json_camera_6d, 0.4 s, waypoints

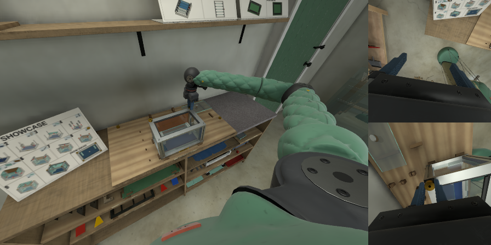R 41 -105 813, -1 72 69, 41 63 -66, 24. L -733 49 94, 0 72 69, 89 -31 33, 110. Base. Head -27 43. Camera 1536, 0 -72 -69
{"right": {"position": [0.041, -0.105, 0.813], "rotation": [0.911, -0.282, 0.302, 0.413, 0.632, -0.656], "gripper": 0.024}, "left": {"position": [-0.733, 0.049, 0.094], "rotation": [-0.452, -0.615, 0.646, 0.892, -0.311, 0.328], "gripper": 0.110}, "base": [0.000, 0.000, 0.000], "head": [-0.470, 0.756]}

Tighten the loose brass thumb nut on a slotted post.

{"right": {"position": [0.040, -0.103, 0.812], "rotation": [0.962, -0.182, 0.206, 0.274, 0.663, -0.696], "gripper": 0.039}, "left": {"position": [-0.733, 0.048, 0.094], "rotation": [-0.453, -0.614, 0.646, 0.892, -0.311, 0.328], "gripper": 0.110}, "base": [0.000, 0.000, 0.000], "head": [-0.467, 0.755]}
